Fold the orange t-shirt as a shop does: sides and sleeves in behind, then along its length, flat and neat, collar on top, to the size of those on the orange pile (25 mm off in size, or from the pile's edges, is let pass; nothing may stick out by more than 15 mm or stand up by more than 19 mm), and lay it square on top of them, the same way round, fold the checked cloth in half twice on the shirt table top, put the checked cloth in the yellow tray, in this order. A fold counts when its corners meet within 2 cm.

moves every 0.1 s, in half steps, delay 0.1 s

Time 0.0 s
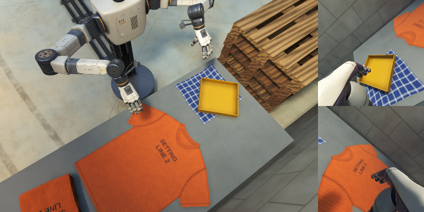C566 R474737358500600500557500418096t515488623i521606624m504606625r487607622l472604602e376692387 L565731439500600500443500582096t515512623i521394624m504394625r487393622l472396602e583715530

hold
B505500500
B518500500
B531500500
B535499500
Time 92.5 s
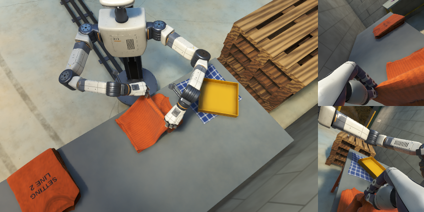C566 R486752383526595518593470523000t515542624i523550626m508552627r487547622l473549609e381742394 L520752336489599492564513576001t515463626i522448626m504448626r487453621l473451609e568736428

R529458522505500492500 L532458523
R529458522505500492500 L533458525499500503500
R530460524505500492500 L532458523498500504500
R532460523505500492500 L534460522498500504500
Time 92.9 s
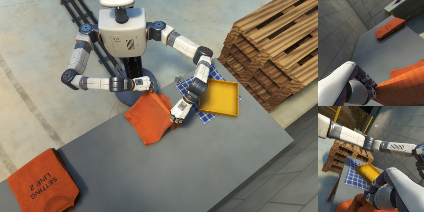C566 R492744388531593522591465522000t515542624i523550626m508552627r487547622l473549609e385740393 L527744340487599491564515575001t515463626i522448626m504448626r487453621l473451609e572734432

R532460523505500492500 L534460522
R529460522505502492500 L532460523499500503500
R529460522505502492500e521480499 L532458523498500504500
R530460524505500492500e522480501 L532458523498500504500e512484521
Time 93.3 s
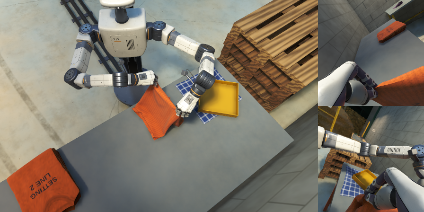C566 R499735393535590525589460520000t515542624i523550626m508552627r487547622l473549609e390737393 L533736345485598490563518575001t515463626i522448626m504448626r487453621l473451609e574732435

R532460523505500492500 L535460524
R532460523507500491500 L533460525499500503500
R529460522507500491500 L532460523498500504500
R529460522505500492500 L532460523498500504500
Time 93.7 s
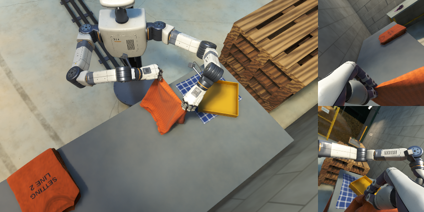C566 R505727397540587528587454518000t515542624i523550626m508552627r487547622l473549609e395733393 L540727350482598488563520575001t515463626i522448626m504448626r487453621l473451609e577729439

R530458524503500494500 L533458525
R531460526503500494500 L531458526499500503500
R530462527506500494500 L531460526499500503500
R532464527506500494500e522476506 L531462526
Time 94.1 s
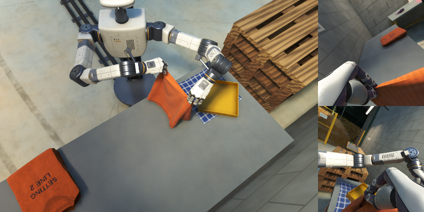C566 R512719402544585530585450517000t515542624i522550626m508552627r487547622l473549609e400730393 L546719355480597487562523575001t515463626i522448626m504448626r487453621l473451609e578727442

R535468528504500495500e529474506 L535468528498500501500
R537474531e530476508 L539474530
R541480534501500497500e528474509 L543480533498500501500
R541486534e521464511 L543486533
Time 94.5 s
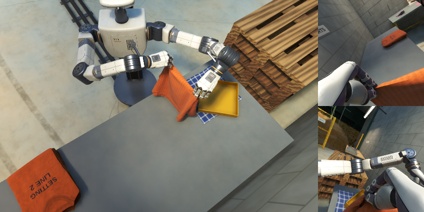C566 R519712408546582533583447515000t515542624i522550626m508552627r487547622l473549609e406726395 L553712360479597486562524575001t515463626i522448626m504448626r487453621l473451609e579725445

R536490530e514458512 L539490530
R531494526e514464512 L531494526
R523496519e512472509 L523496519
R517498513e509482507 L517496513
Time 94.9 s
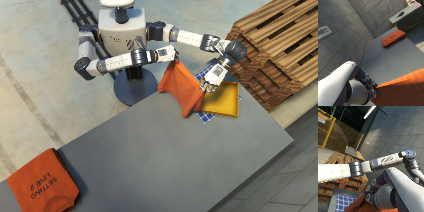C566 R526710414547582533583446516000t515542624i522550626m508552627r487547622l473549609e410718397 L561710367479597485562525574001t515463626i522448626m504448626r487453621l473451609e581725448

R509498507e500488504 L510498506
Re501496502
Lm501512493
hold
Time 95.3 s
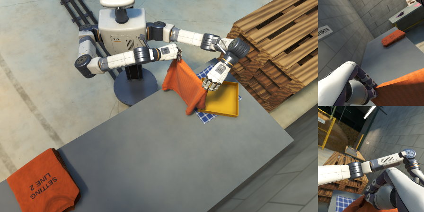C566 R529710416547582533583446515000t515542624i522550626m508552627r487547622l473549609e411715398 L564710368479597486562525574001t515463626i522448626m504448626r487453621l473451609e582725450

hold
hold
Lm497512494
hold
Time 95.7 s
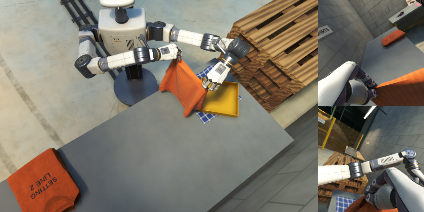C566 R529710416547582533583446515000t515542624i522550626m508552627r487547622l473549609e411715398 L564710368479597486562525574001t515463626i522448626m508448626r487453621l473451609e582724450

hold
hold
hold
hold
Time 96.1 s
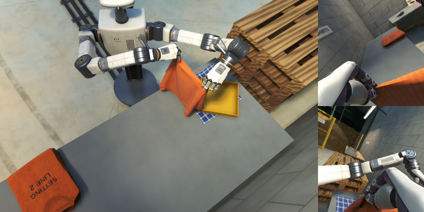C566 R529710416547582533583446515000t515542624i522550626m508552627r487547622l473549609e411715398 L564710368479597486562524574001t515463626i522448626m504448626r487453621l473451609e582724450

hold
hold
hold
hold
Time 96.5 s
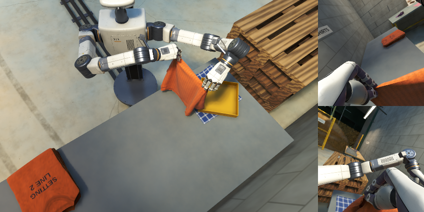C566 R529710416547582533583446515000t515542624i522550626m508552627r487547622l473549609e411715398 L563710368479597486562524574001t515463626i522448626m504448626r487453621l473451609e582724450

hold
hold
hold
hold
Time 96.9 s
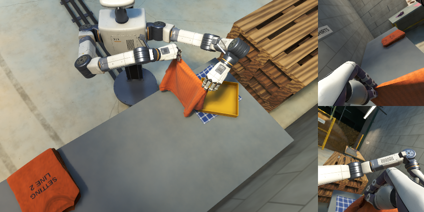C566 R529710416547582533583446515000t515542624i522550626m508552627r487547622l473549609e411715398 L564710368479597486562524574001t515463626i522448626m504448626r487453621l473451609e582724450

hold
hold
hold
hold
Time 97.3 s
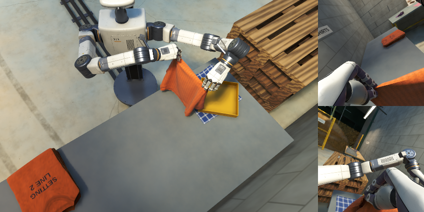C566 R529710416547582533583446515000t515542624i522550626m508552627r487547622l473549609e411715398 L564710368479597486562524574001t515463626i522448626m504448626r487453621l473451609e582724450

hold
hold
hold
hold
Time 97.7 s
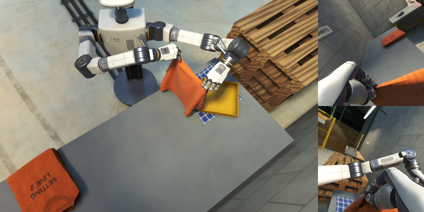C566 R529710416547582533583446515000t515542624i522550626m508552627r487547622l473549609e411715398 L564710368479597486562524574001t515463626i522448626m504448626r487453621l473451609e582724450

hold
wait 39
R502500496502502499500 L501498495500502500500
R506500490e499490503 L501500486500504500500
R509500483500504500500e501484506 L500500477500506500500
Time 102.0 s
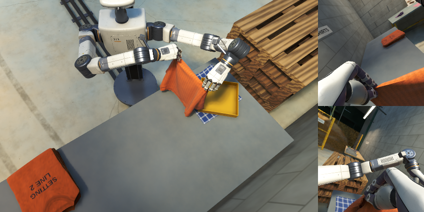C566 R529710416548582533583446515000t515542624i522549625m508552627r487547622l473549609e411715398 L564710368479597486563525574001t515463626i522448626m504448626r487453621l473451609e581724449

R512500477500508500500e501482506 L501500469500506500500
R516502472500510500500e504484507 L501500462498508501500
R517502467500510500500e509486507 L501500455498510501500
R516506465499510498500 L500506453500510500500
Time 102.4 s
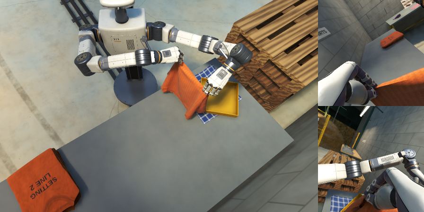C566 R532710410549582530584446510000t515542624i522549625m508552627r487547622l473549609e412712399 L564710361478597487566525570001t515463626i522448626m504448626r487453621l473451609e578722443

R514510464499510498500 L498510453500508500500
R503518470500508500500 L491520461500506500500
R493526476 L484526470499504498500
R482530481500502500500 L477530477
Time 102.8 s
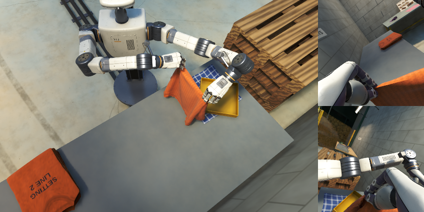C566 R534713404551582527584446506000t515542624i522549625m508552627r487547622l473549609e413712400 L563713352477596488570525567001t515463626i522448626m504448626r487453621l473451609e570718434

R470530481498502501500 L469528479
R463522480 L463520480500500500500
R458514481499500503500e465504493 L458512481
R458508481 L456508480
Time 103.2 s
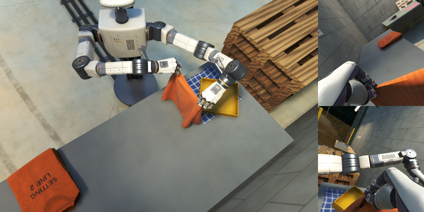C566 R528718399551582526584446505000t515542624i522549625m508552627r487547622l473549609e408716397 L556718348477597488571525566001t515464626i522448626m504448626r487453621l473451609e570722433

R457506479498500504500 L457506479501500497500e489500490
R458506481499500505500 L459506478e488494488
R457506479 L456506477
R457508479499498503500 L457508479
